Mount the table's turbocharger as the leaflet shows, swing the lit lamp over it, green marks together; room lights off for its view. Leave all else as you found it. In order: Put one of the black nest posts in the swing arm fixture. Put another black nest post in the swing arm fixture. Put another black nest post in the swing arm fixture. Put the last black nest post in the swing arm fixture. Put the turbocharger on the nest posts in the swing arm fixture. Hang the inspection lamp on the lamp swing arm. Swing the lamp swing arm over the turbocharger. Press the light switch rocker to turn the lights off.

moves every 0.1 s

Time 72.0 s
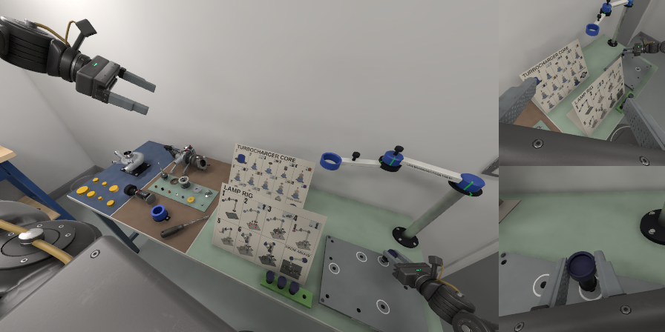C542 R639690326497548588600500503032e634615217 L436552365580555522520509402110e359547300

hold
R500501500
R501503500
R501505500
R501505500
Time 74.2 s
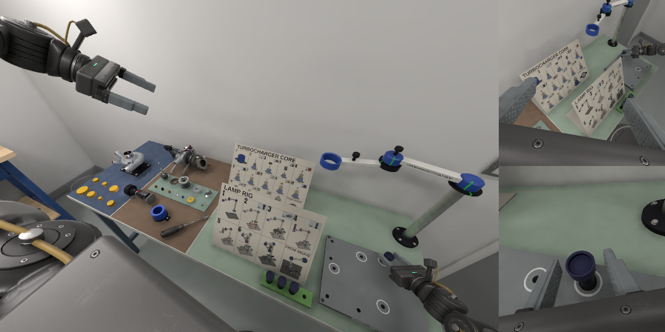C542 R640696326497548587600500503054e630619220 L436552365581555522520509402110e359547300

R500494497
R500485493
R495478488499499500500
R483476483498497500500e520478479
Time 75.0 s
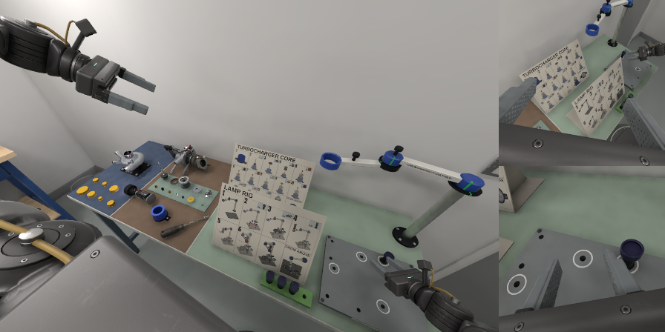C542 R619686315490558581599497514054e640608210 L436551365581555522520509402110e359547300

R448500485492491498500
R449499485492491498500
R449499485492491497500
R448498485491491497500
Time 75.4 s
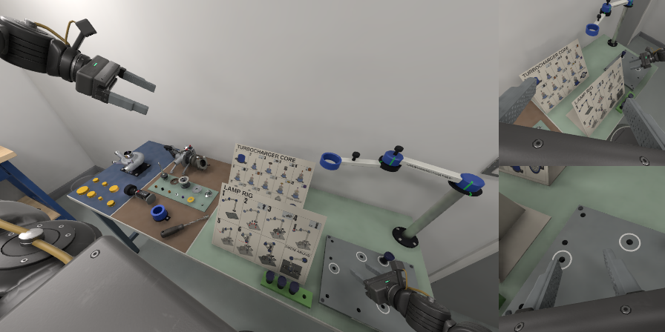C542 R597685309483568572596495527054e640608212 L436551365580555522520509402110e359547300

R449499485491492498500
R449499485492492498500
R448499485492492498500
R450499485491492497500e491502529
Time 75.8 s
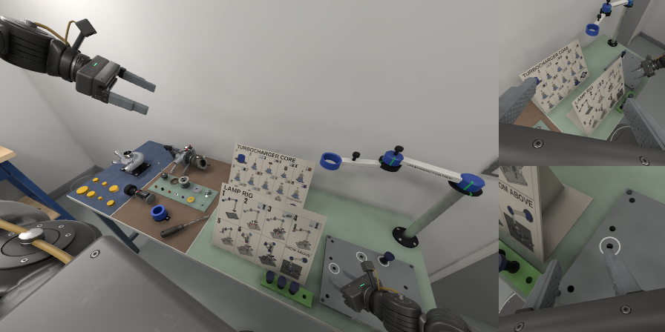C542 R575685302478577560592496539054e638610219 L436552365581555522520509402110e359547300

R450499484491491497500
R450498484491491497500
R450499484491492498500
R454499486492493498500
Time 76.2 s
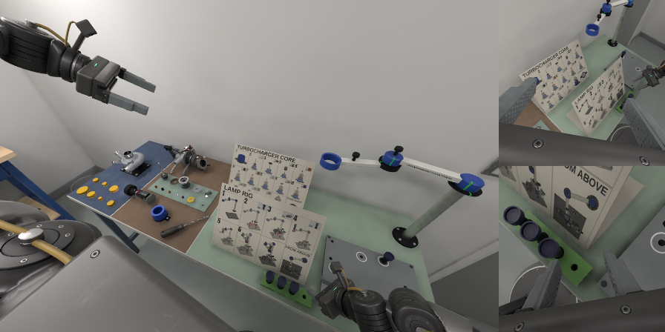C542 R553684295474584547586498550054e631612233 L436552365580555522520509402110e359547300

R462499489494494498500
R472499491495495498500
R484499494497497499500
hold
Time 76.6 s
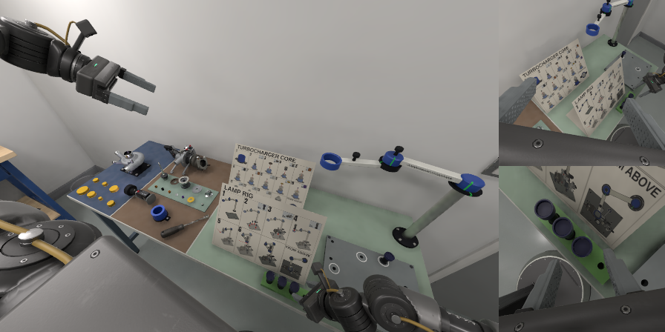C542 R543684292473587541583499556054e624613245 L436552365581555522520509402110e359547299

hold
hold
hold
R497510504
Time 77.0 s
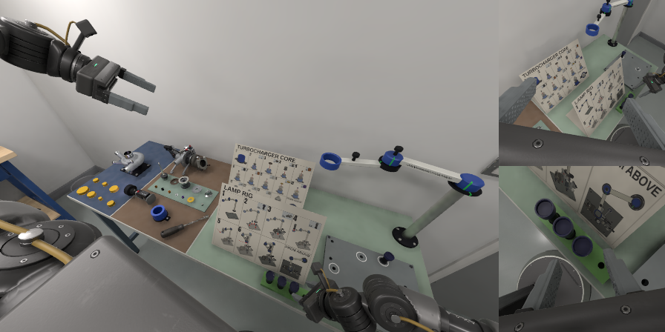C542 R543684292473587541583500556054e623613245 L436552365580555522520509402110e359547300

R494520509
R492526511
R491526512
R493522510500500500500
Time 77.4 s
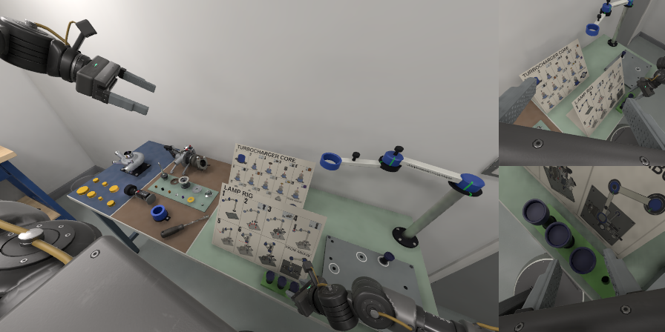C542 R539695297473588540583500556054e618619245 L436552365580555522520509402110e359547300

R495515507
R498508503
hold
hold
R501499500500500500464
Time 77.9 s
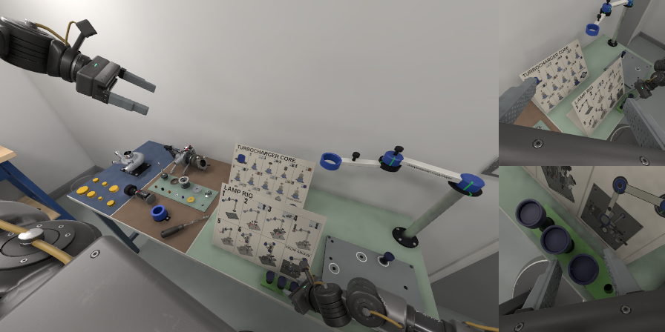C542 R538698298473587540583500556054e616621245 L436552365581555522520509402110e359547300

hold
R500500500
hold
hold
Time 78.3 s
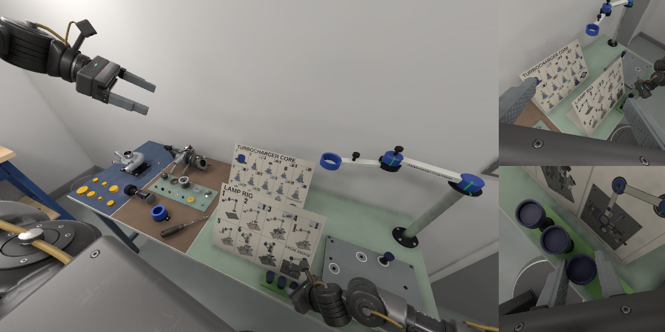C542 R538698298473587540583500556033e616621245 L436552365581555522520509402110e359547299

hold
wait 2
R500491500
R501482499e506489507
R507479498
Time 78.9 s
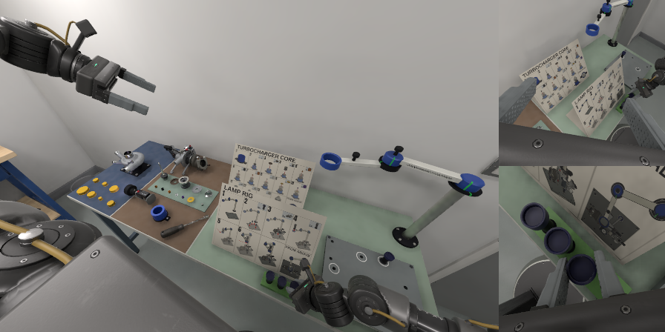C542 R538694298473587540583500556032e617619247 L436552365581555522520509402110e359547300

R515481497
R529484495
R542486493500501500500
R550489498500504500500
